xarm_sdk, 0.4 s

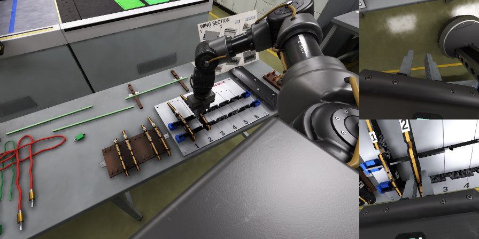R 441 -430 919, 0 0 -100, -19 -98 0, 12. L 367 447 973, 0 0 -100, -53 -85 0, 26. Base. Camera 109 -47 1523, 48 -39 -79, -63 -78 0
right.set_servo_cartesian([440.6, -429.5, 919.2, 179.9, 0.1, -10.8])
right.set_gripper_position(91)
left.set_servo_cartesian([367.2, 447.3, 973.2, 180.0, -0.1, -31.8])
left.set_gripper_position(204)
base.move(0.0, 0.0, 0.0)

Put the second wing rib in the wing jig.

right.set_servo_cartesian([440.0, -429.6, 896.3, 179.9, 0.0, -10.8])
right.set_gripper_position(0)
left.set_servo_cartesian([367.1, 447.6, 973.0, 180.0, -0.1, -31.8])
base.move(0.1, 0.0, 0.0)
